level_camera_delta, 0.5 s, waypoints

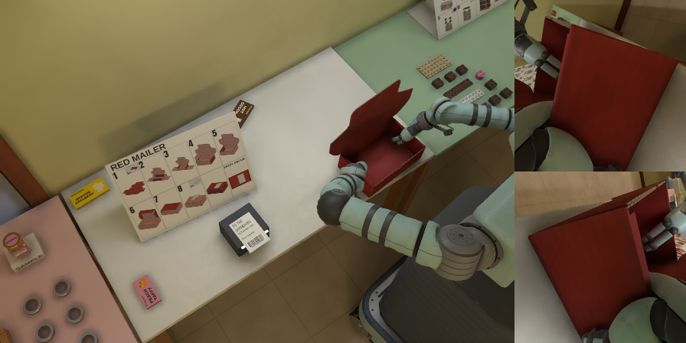R 478 1603 1030, -19 88 43, -81 11 -58, 4, tips 11 33 104, 18 49 102, 4 50 102. L 294 1603 889, -31 88 35, -78 -2 -63, 8, tips 12 -26 104, 17 -45 103, 3 -48 103. Base. Camera 2404, -1 87 49, 100 1 0

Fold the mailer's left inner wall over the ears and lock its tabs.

R520503535501509501496t506534480i499488495m500497499 L511502554501510500492t502487496i500501500m500500500 B500500500
